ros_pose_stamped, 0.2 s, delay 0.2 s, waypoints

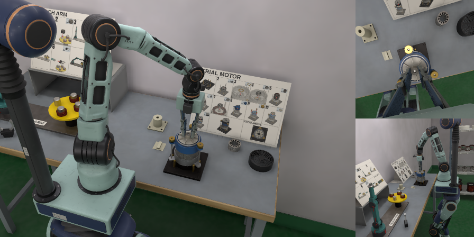R 342 -233 184, 1 0 -100, 1 -100 0, 23. Base. Camera -639 -455 1057, 75 21 -63, 29 -96 3
pose: {position: {x: 0.3424, y: -0.2327, z: 0.1838}, orientation: {x: 1.000, y: 0.005, z: 0.004, w: 0.001}}
gripper: {position: 0.0228}
base: {forward: 0.0000, left: 0.0000, turn_left: 0.000}

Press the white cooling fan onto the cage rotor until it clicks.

pose: {position: {x: 0.3423, y: -0.2329, z: 0.1736}, orientation: {x: 1.000, y: 0.005, z: 0.004, w: -0.001}}
gripper: {position: 0.0120}
base: {forward: -0.0006, left: 0.0003, turn_left: 0.000}
